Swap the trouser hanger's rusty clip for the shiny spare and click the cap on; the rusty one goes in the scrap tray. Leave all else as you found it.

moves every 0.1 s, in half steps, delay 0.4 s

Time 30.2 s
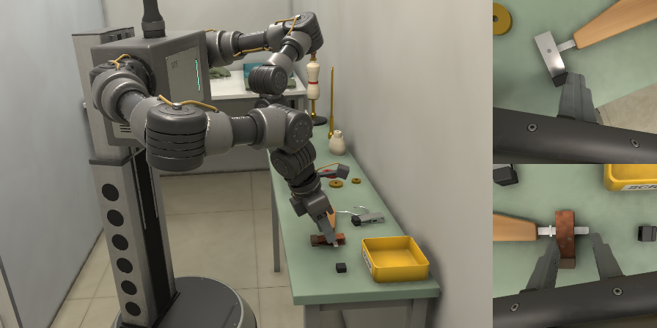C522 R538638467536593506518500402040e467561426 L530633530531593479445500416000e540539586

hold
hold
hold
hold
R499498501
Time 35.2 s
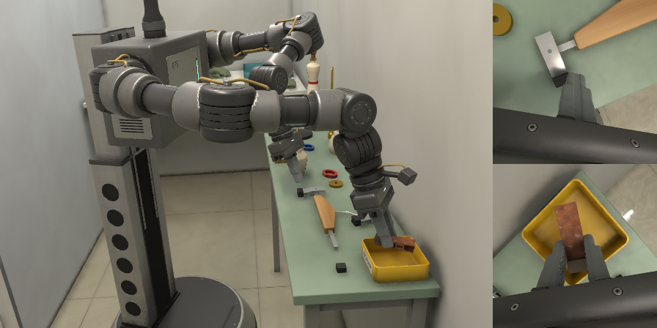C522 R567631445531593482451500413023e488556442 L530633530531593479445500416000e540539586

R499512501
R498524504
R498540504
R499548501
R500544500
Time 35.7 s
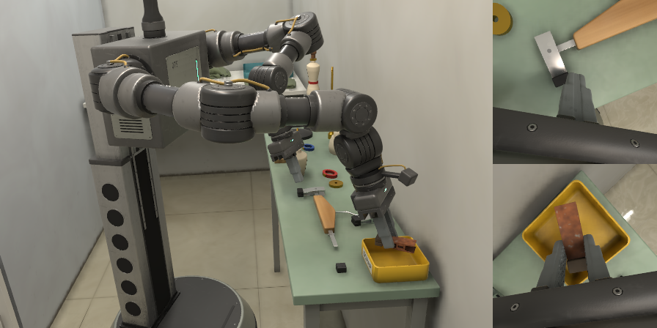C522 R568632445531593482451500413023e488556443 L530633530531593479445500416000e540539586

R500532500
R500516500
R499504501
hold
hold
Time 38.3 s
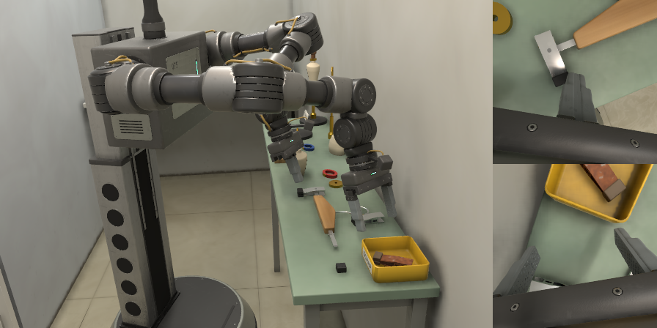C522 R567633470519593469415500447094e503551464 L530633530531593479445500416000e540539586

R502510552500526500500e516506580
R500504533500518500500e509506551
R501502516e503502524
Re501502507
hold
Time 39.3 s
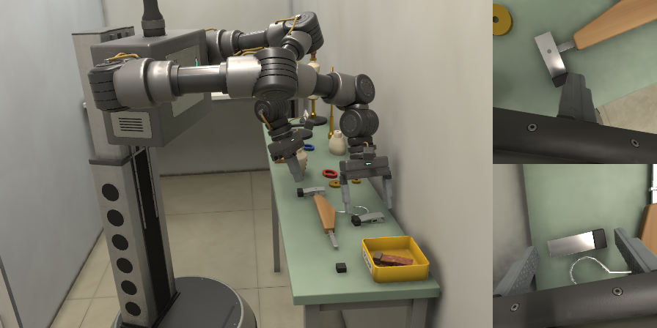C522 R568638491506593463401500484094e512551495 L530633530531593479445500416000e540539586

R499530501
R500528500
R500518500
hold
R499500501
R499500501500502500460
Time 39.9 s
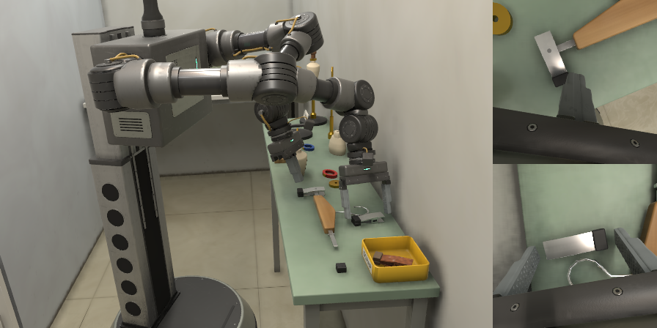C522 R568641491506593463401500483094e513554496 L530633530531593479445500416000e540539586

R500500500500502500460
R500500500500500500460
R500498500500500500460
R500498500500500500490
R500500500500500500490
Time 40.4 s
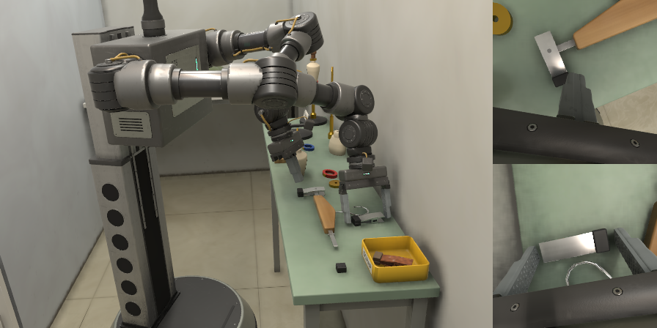C522 R568644491506593463401500484094e513556497 L530633530531593479445500416000e540539586

R500500500500500500490
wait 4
R500490497
R498480491
R483472475500502500500
R466472458500504500500e487450439
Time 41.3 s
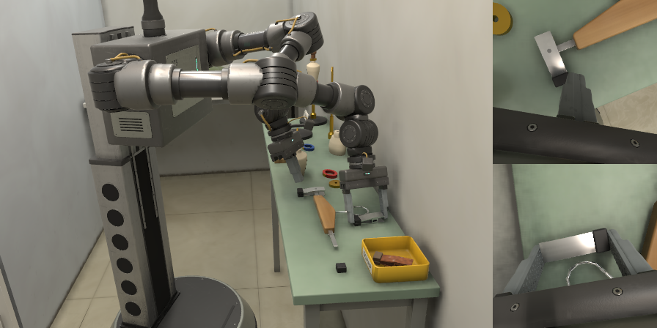C522 R568644491506593463401500484077e513556497 L530633530531593479445500416000e540539586

R447476443500506500500e481446423
R430484439499506501500e472452414
R422492444500508500500e468458415
R417500446501510501500e467472419
R420506443501510501500e464482422
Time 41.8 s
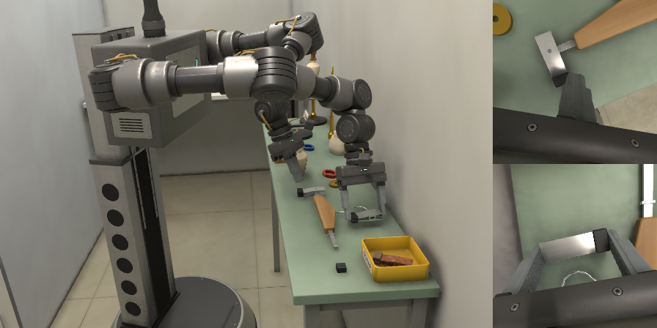C522 R565639486506593463401500485077e511549489 L530633530531593479445500416000e540539586

R430508439500510503500
R452506433499510501500
R476502435500508500500
R495500450
R504500469500502500500
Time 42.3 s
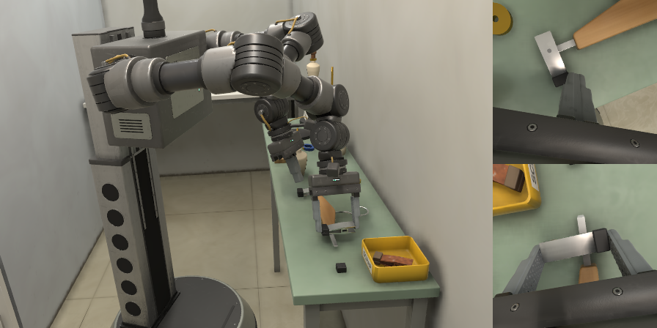C522 R543638469503593463400500493077e503540467 L530633530531593479445500416000e540539586

R503500486
hold
hold
hold
R501512501
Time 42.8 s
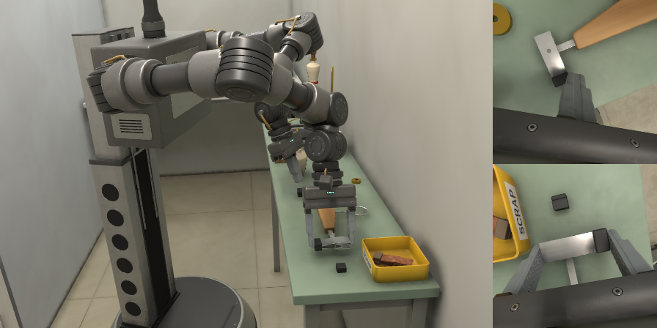C522 R539639457501593463400500498077e497540456 L530633530531593479445500416000e540539586

R501524504500502500500
R500528506
R501524504
R500514503
hold
hold
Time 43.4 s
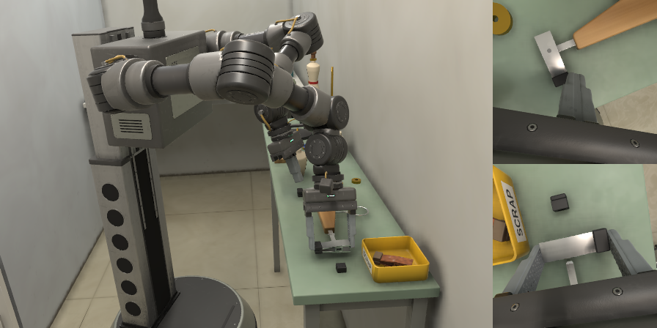C522 R539641457500593462400500499077e498542457 L530633530531593479445500416000e540539586

hold
R501500504
R501500510
R501500513
R499500514
R498500513
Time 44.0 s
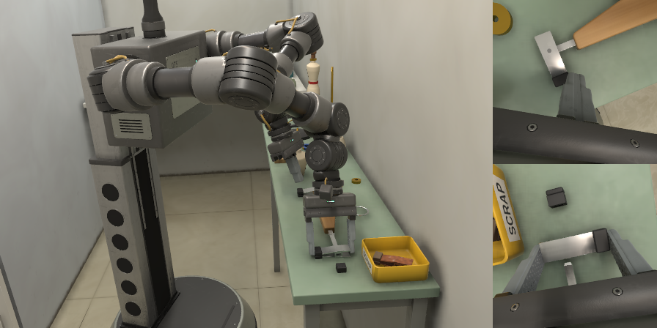C522 R539644457500593462400500499077e498544457 L530633530531593479445500416000e540539586

R499500514
R499500520
R500500527
R499500531
R499500531
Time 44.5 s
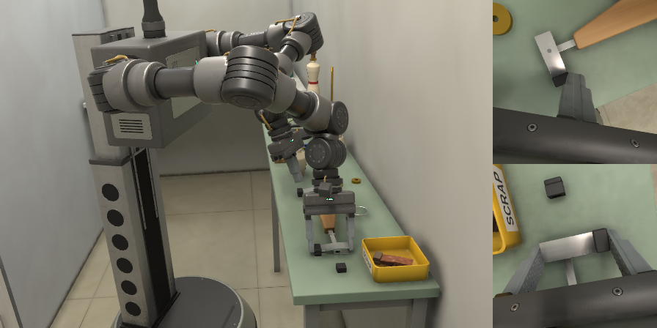C522 R539644460500593462400500499077e499544459 L530633530531593479445500416000e540539586

R500500527
R501500521
R499500514
hold
hold
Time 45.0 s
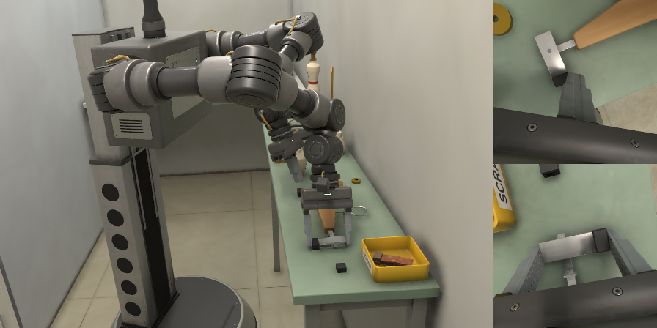C522 R539644466500593462400500499077e501545462 L530633530531593479445500416000e540539586

hold
R499500499500500500514
hold
hold
R500500500
R500494500e501490504
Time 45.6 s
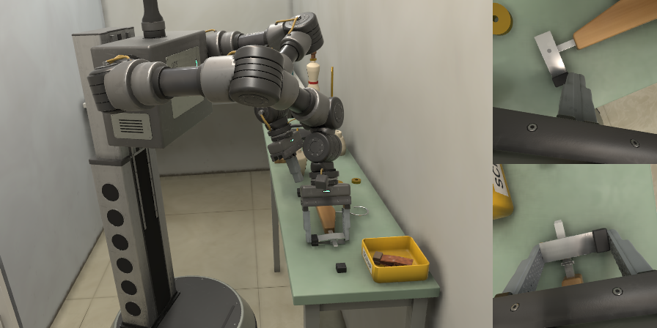C522 R539644470500593462400500499077e502545464 L530633530531593479445500416000e540539586

R500480500
R503472497500492500500 L504500496
R503474492500480500500 L511502485
R503482486500468500500 L523506468
R504490483500462500500 L539510448
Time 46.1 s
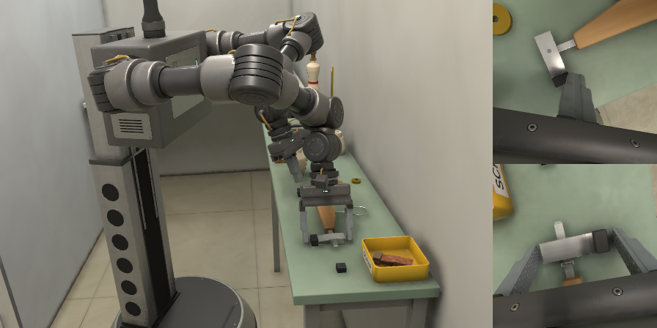C522 R539643470500593462400500499091e502544464 L530633530531593479445500416000e540539586

R505492482500460500500 L551512434
R506494483500460500500 L552510430
R504494483500462500500 L546508441
R501494483500462500500e468504453 L531506460
R501494483501460499500 L517504477
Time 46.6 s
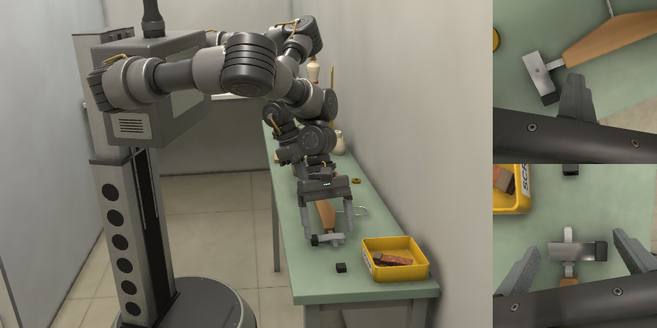C522 R540638467509593463403500475091e499539460 L536634522531593480445500416000e539541584

R498496483501460499500
R496496484500460500500e461512452
R495498486500460500500
R495500488500460500500
R495498488500460500500
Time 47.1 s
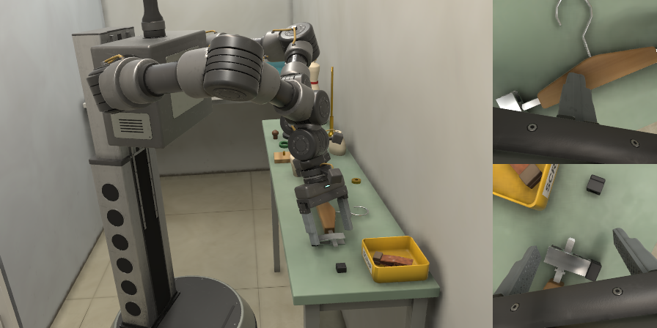C522 R541637462522593470419500442091e492538450 L545636510531593480445500416000e536545578

R493500490500460500500
R493500490501462499500
R492502491501462499460
R491502490500460500460
R489502491500460500460e453516464
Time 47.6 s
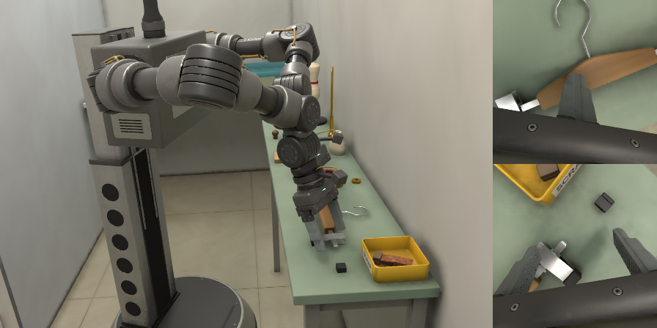C522 R539637459531593479445499417091e482539439 L545636510531593479445500416000e536546578

R489500491500460500460e456522467
R491502490500460500500
R492502488500460500500
R492502488500460500500
R493502490501460501500
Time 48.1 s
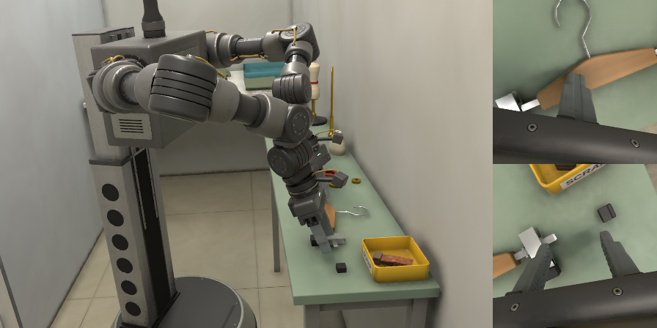C522 R537637456536593491478500402054e471542430 L545636511531593479445500416000e536546578

R498502489501460501500
R499502487500462500500
R500502489500462500500
R502500490501460499500
R502500490500460500500
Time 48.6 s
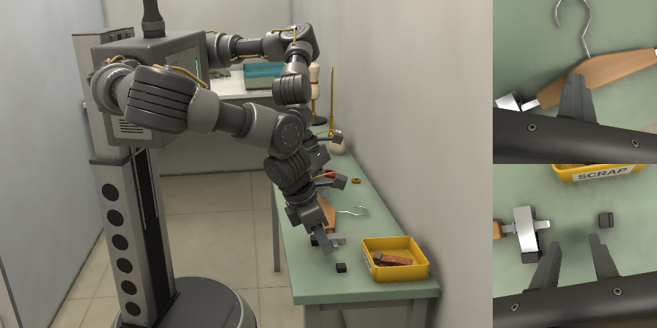C522 R535638453536593505515500401036e462544424 L545636511531593479445500416000e536546578

R503500492500460500500
R505500493500460500500e508510503
R505500493500460500500e507510502
R505500493500460500500e515500508
R506500492500460500500e522492512
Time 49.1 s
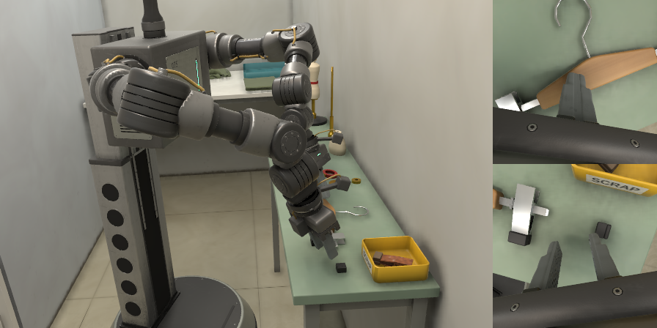C522 R535638450532593518549500413036e460545422 L545636510531593479445500416000e536546578

R507500493500460500500e526498514 L501498501
R506500492500462500500e525506512
R506500492500462500500e529504517
R507500490499460499500
R509500492499460499500
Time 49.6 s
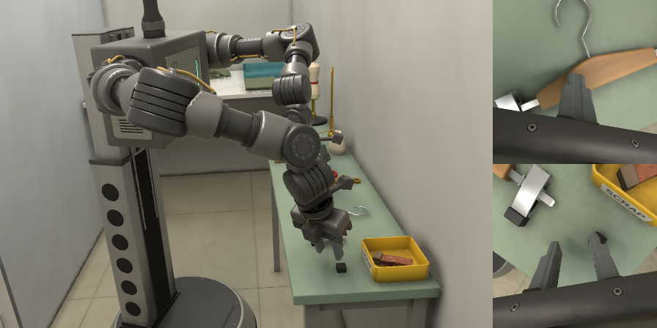C522 R537638448523593528577500437036e463545424 L545636510531593479445500416000e536546578

R510498491500460500500
R510500491499460501500
R513500491499460501500
R510500491500464500500
R509500492500472500500
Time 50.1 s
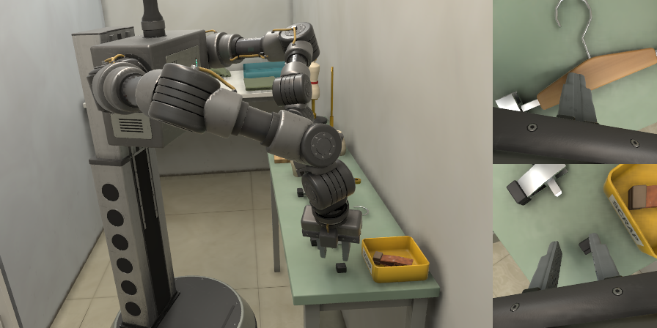C522 R539639446512593535595500468036e471545429 L545636511531593479445500416000e536545578

R506500495499482499500
hold
R500500500500498500500
hold
hold
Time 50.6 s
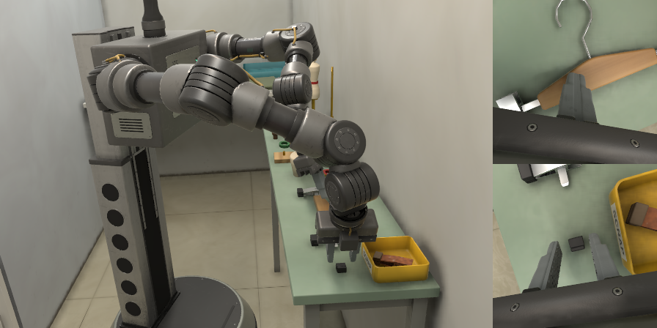C522 R541638444501593536600500497036e483545438 L545636511531593479445500416000e536545578

R499510501 L499510499
R497522500 L497522500501502501500
R499528499499500501500 L499526499
R499526499 L500522497
R500518500 L501520499
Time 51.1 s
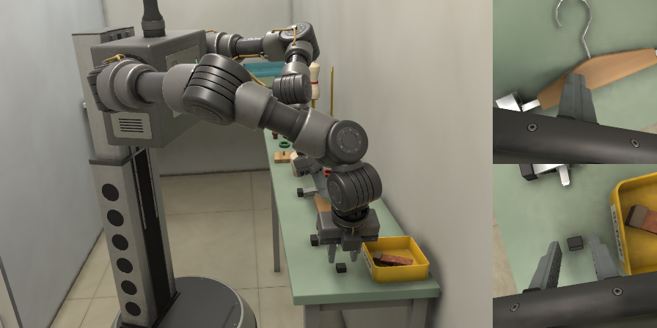C522 R542639443500593536600500501036e484545440 L545636511531593479445500416000e536545578

R500506500 L503522500
L503524500
R501502499500500500465
R504504499
hold
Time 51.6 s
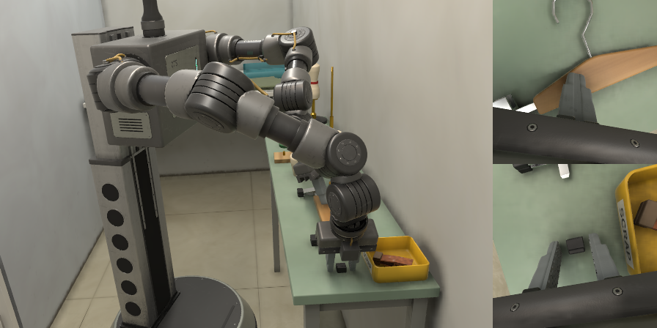C522 R541644443499593536600500501036e486549440 L545640510531593479444500417000e536549577

hold
R503502497
hold
hold
hold
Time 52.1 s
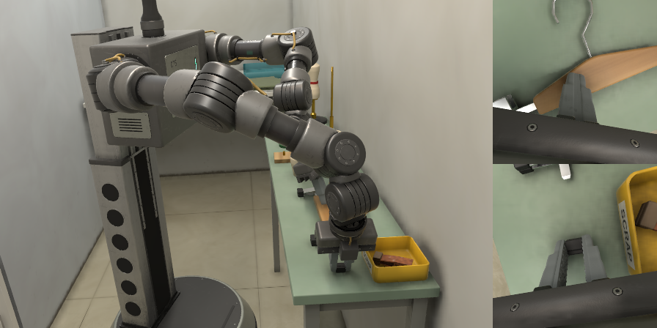C522 R541644444500594535600500501019e485549440 L545640510531593479444500417000e536549577

hold
hold
R507504496
R507506496
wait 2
R504498502
R504494507
R506496527
R505502547
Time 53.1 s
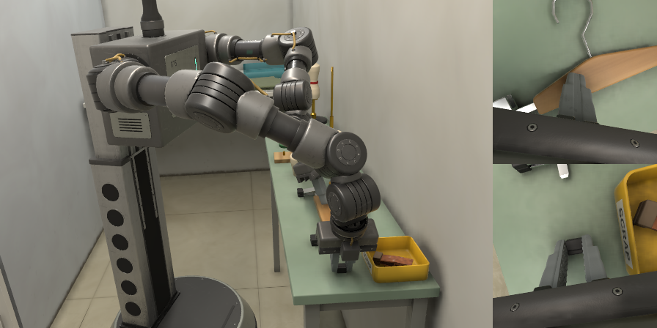C522 R541644443500594535600500501019e486549441 L545640510531593479444500417000e536549577

R506506557
R508506556
R507506540
R505504526
R502504511
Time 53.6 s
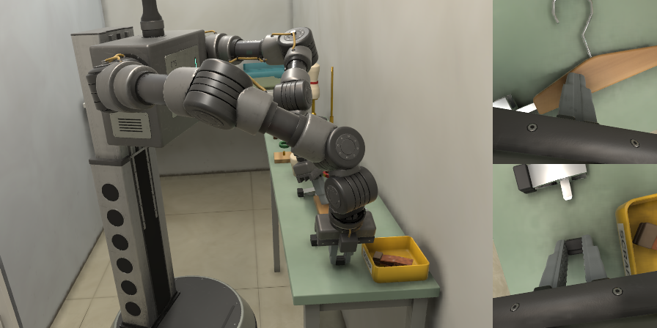C522 R542643449500594535600500501019e485548440 L545640510531593479444500417000e536549577

hold
hold
hold
R506504503
R507502507
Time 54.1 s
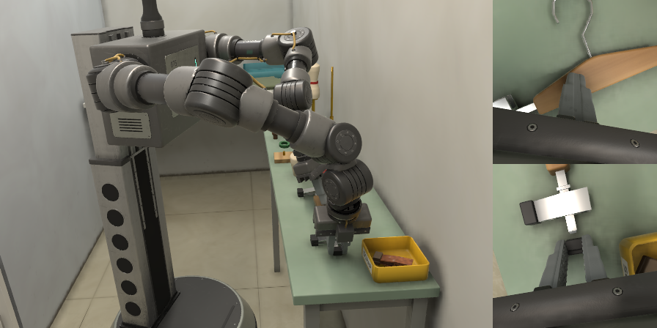C522 R542644459500594535600500501019e486547441 L545640510531593479444500417000e536549577

R505502509
R504502510
R504504510
R502504511
R504504516
R504502516
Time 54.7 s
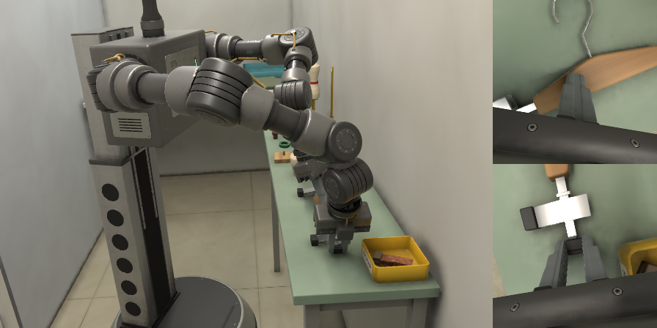C522 R542644461500594535600500501019e486547441 L545640510531593479444500417000e536549577

R504502516
R503502521503498500500
hold
hold
hold
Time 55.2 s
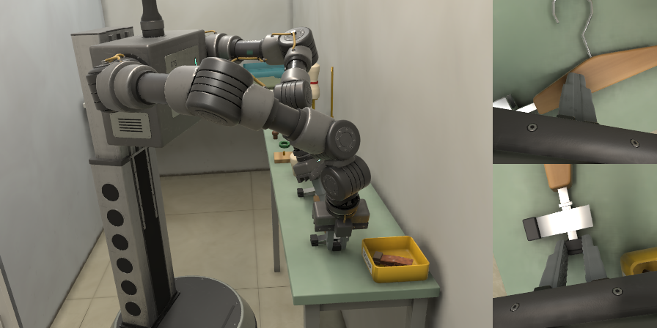C522 R542644463500594534600500501019e486547441 L545640510531593479444500417000e536549577

hold
R504502510
R504502504
R506502497
R505502493
R506502492 L500524497
hold
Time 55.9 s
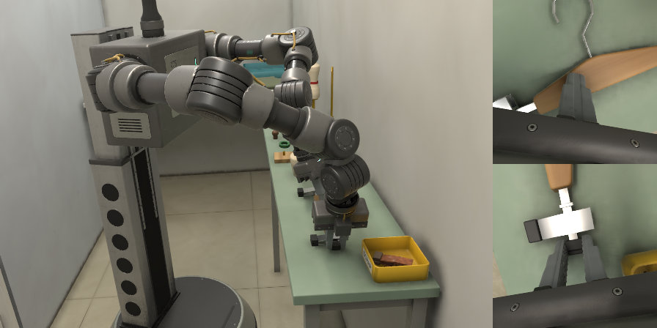C522 R542644464500594534600500501019e486546441 L545640511531593480444501417000e536549577

R503502492 L500524497
hold
R503504497
hold
hold
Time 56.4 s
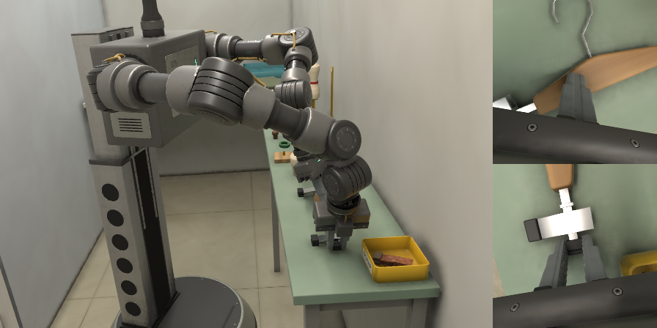C522 R543644464499594535600500502019e487547442 L545640510532593479445500417000e536549577

hold
R503504497501500501515
R503504497501500501514
R504504499
R503504500
hold
R502496496 L500518500
R502486493500500500507 L500508500501500501540
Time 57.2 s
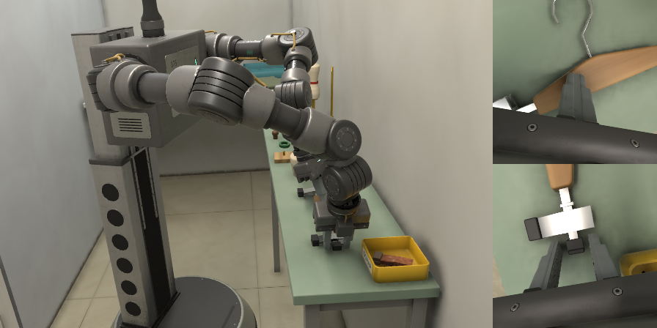C522 R543644463499594535600500502033e487547442 L545640510532593479445500417000e536549577

R493470498 L496486504
R479454506 L491462511
R463438515 L482440528
R451432521 L470432544
R451436521 L467438547
